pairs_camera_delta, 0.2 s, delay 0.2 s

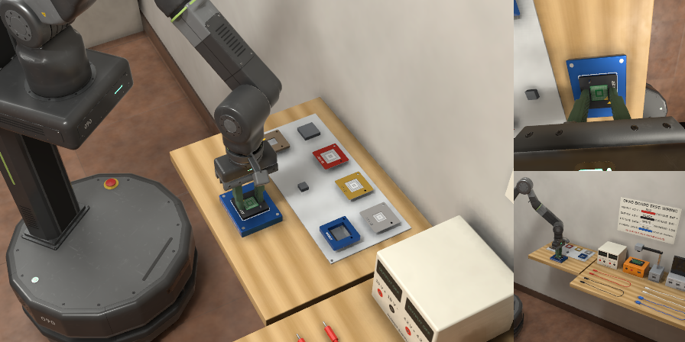R -15 55 1354, 5 69 72, -90 35 -26, 31. Camera 1054, -5 -69 -72

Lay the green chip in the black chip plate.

position x=+7 y=-11 z=-9 rotation rx=+0.0 ry=-0.1 rz=+0.0 grip=+1
